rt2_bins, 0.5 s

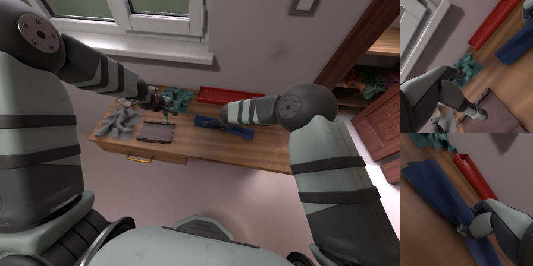R 594 -15 812, 0 0 -100, 100 0 0, 15, tips 13 28 103, 18 56 105, 4 55 104, -10 53 103. L 550 226 903, 1 -1 -100, -100 -1 -1, 81, tips 12 11 103, 18 -89 104, 4 -90 105, -11 -91 102. Base. Head 10 55. Camera 126 14 1410, 56 10 -82, 17 -98 0

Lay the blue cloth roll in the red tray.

0 128 128 128 128 128 128 203 127 126 128 128 129 128 128 128 129 128 127 127 128 128 128 128 128 128 0 128 128 128 128 128 128 128 128 128 128 128 128 128 128 128 128 128
